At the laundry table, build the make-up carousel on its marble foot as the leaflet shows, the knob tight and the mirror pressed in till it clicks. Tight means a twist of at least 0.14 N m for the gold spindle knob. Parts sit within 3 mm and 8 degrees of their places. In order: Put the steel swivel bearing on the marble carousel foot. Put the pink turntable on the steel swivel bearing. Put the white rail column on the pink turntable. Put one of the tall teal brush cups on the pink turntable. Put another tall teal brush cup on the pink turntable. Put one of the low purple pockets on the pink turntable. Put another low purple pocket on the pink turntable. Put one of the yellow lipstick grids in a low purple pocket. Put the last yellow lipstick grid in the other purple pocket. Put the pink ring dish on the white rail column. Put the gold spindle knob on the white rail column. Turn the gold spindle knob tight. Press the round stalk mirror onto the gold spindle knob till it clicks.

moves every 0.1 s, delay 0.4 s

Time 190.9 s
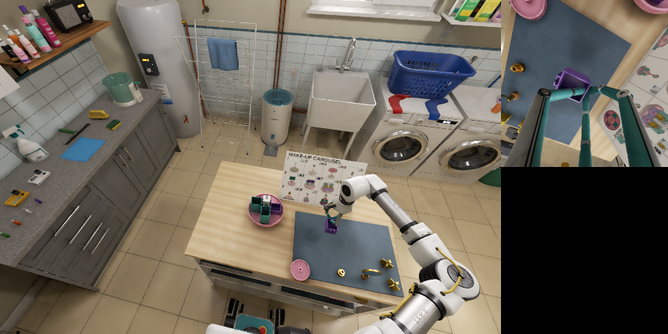C551 R597742362500600501524499597000t500496698i504505698m497506697e632663280

R444479543501497499500
R444479543501497500500
R444481542501497500500
R445483542502497500500
R451488537
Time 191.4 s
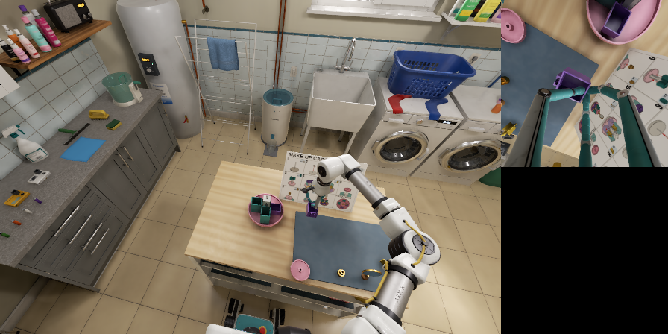C551 R575734380500600501520499598000t500496698i504505698m497506697e617660300

R461494529
R474499519501499500500
hold
R494500503
hold
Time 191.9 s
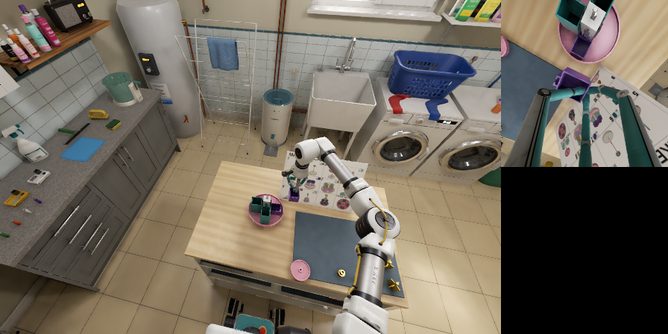C551 R554727397500600502516498599000t500496698i504505698m497506697e595657316

hold
hold
B501504500
B503516500
B505533500
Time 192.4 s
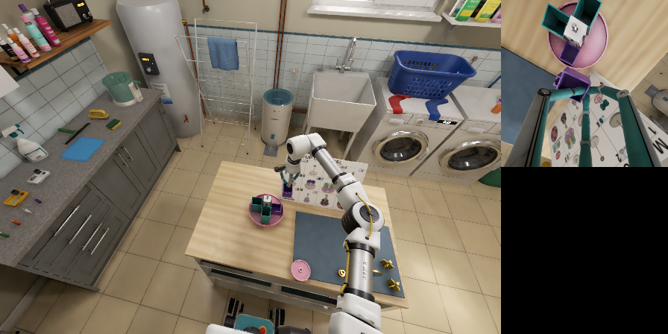C551 R548727402500600503516497599000t500496698i504505698m497506697e588657319

B507546500
B508551500
B507546500
R500499499500500499500 B505532500
B503513500
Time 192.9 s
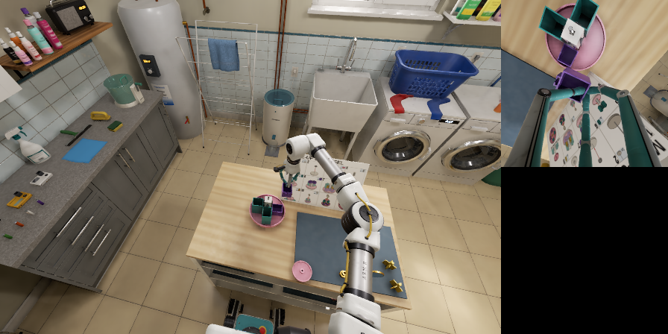C551 R545727403499600503516497599000t500496698i504505698m497506697e581657321

R513499496
hold
hold
hold
hold
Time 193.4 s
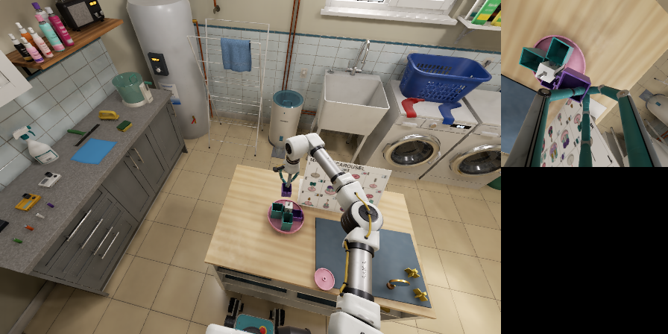C552 R551727401502600503515497599000t500496698i504505698m497506697e594657318

hold
hold
hold
hold
hold
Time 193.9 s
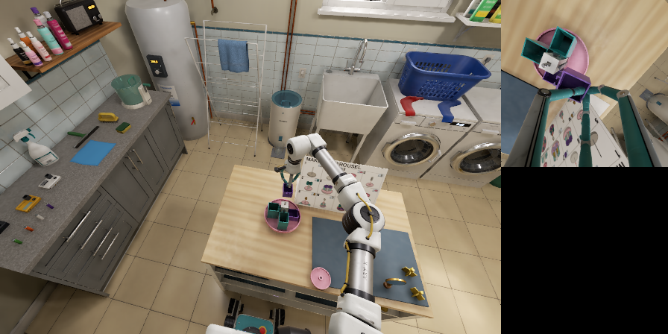C551 R548727402500600503516497599000t500496698i504505698m497506697e586657319

hold
hold
R499506494500501500500
R499512490501502500500
R499516488501503500500
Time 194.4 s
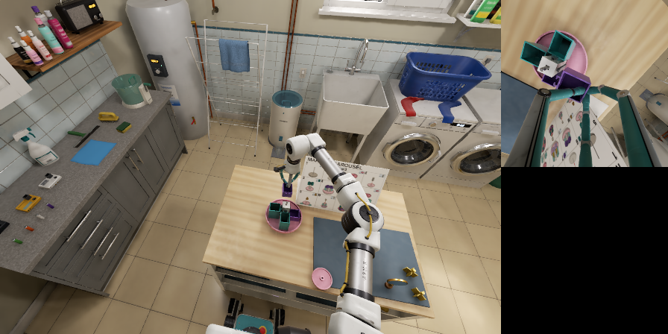C551 R548727402500600503516497599000t500496698i504505698m497506697e588657319

R499515490
R498511492
R497509493
R498508495
R499509496
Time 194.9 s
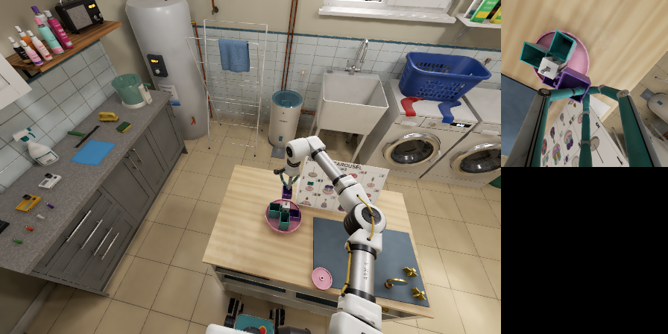C551 R548730400500600504517496598000t500496698i504505698m497506697e590659318

R499510498
R499510498
R499507499
R499503499
hold
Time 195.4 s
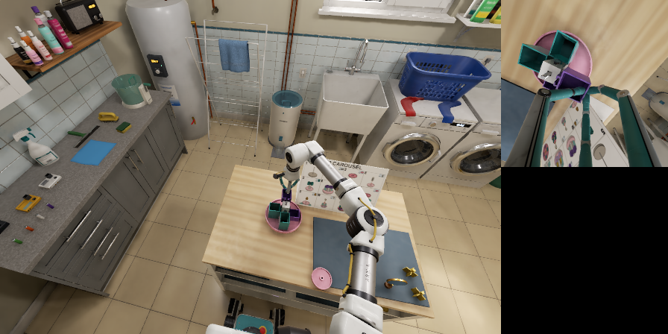C551 R548735398500600504518496598000t500496698i504505698m497506697e592661317

hold
R498509499t500536481i459473471m541472471
R499519500498500500500t500529486i467478479m533477479
R499530502494500501500t500522491i476483486m524482486
R500534503490500501500t500518493i481486490m519485490
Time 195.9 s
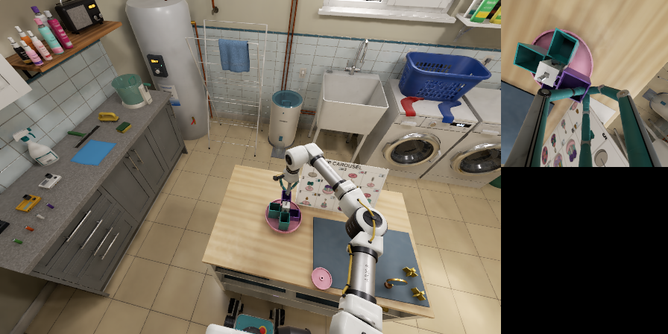C551 R548738398500600504518496598000t500496698i504505698m497506697e592662317

R499536504488500502500t500515495i484488492m515487492
R499535503488500501500t500513495i487490493m513489493
R499529501491500501500t500512496i489491495m511490495
R499522500494500500500t500512496i490492495m510491495
R499515499t500511496i491493496m508492496
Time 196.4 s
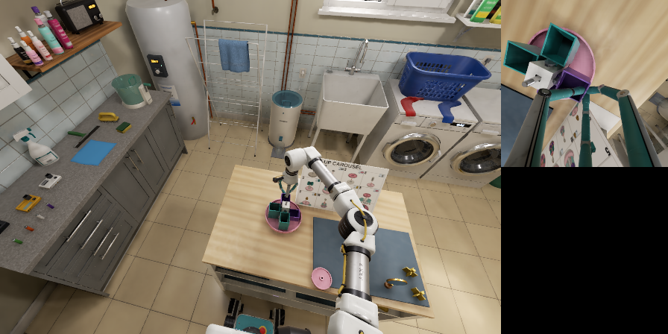C551 R548747398499600497518504598000t500495698i504505698m497506698e587667319

R499512498t500511496i492493496
R499508498t500510496m507493496
Rt500510497
Ri493494497m507493497
hold
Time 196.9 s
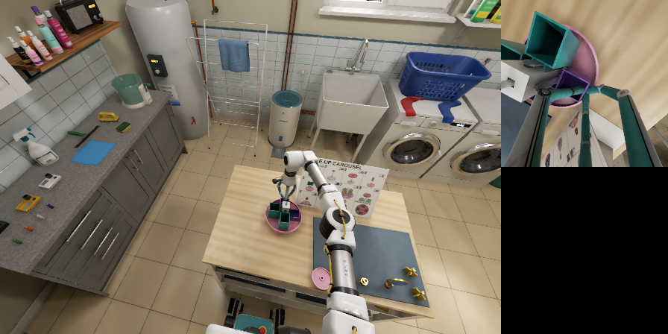C551 R548758398498599486518515597000t500494699i505505698m496505698e574673323

R499500499t500509497
Rm507493497
hold
Rt500505498i497497498m503497498
R499499499t500501500i500500501m500500501
